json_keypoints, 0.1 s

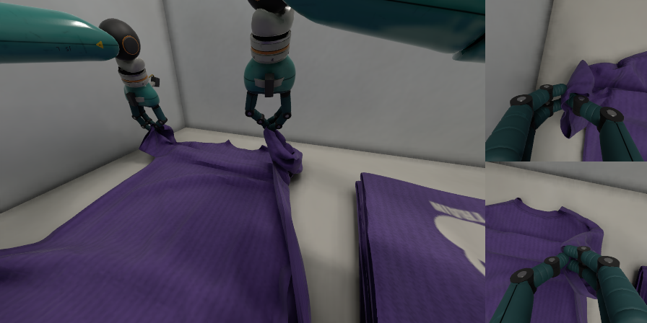R 576 22 147, 45 -3 -89, 5 -100 6, 0, tips 0 -5 143, 12 5 145, -12 7 146. L 653 387 93, 34 18 -92, -3 -98 -20, 0, tips 0 5 142, 12 -7 145, -12 -6 144. Base. Head 10 30. Camera 197 16 259, 85 15 -50, 17 -99 0
{"right": {"points": [521.8, 25.4, 253.7, 575.6, 31.6, 146.1, 576.5, 11.7, 147.3], "thumb": [0.0, -4.6, 143.1], "index": [11.5, 4.8, 145.1], "middle": [-11.5, 6.6, 145.7]}, "left": {"points": [612.0, 365.5, 203.8, 652.3, 377.2, 91.0, 652.9, 396.8, 95.0], "thumb": [0.0, 5.2, 142.2], "index": [11.5, -6.8, 144.7], "middle": [-11.5, -5.9, 144.2]}, "base": [0.0, 0.0, 0.000], "head": [0.173, 0.525]}

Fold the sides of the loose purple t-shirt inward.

{"right": {"points": [524.4, 38.9, 246.3, 578.7, 47.6, 139.2, 580.2, 27.7, 140.2], "thumb": [0.0, 5.5, 138.0], "index": [11.5, -3.4, 141.0], "middle": [-11.5, -2.8, 141.4]}, "left": {"points": [611.5, 367.4, 205.1, 652.5, 375.9, 92.2, 653.2, 395.6, 95.7], "thumb": [0.0, -17.6, 128.0], "index": [11.5, 13.1, 134.3], "middle": [-11.5, 13.1, 134.1]}, "base": [-0.2, 0.0, 0.000], "head": [0.173, 0.524]}
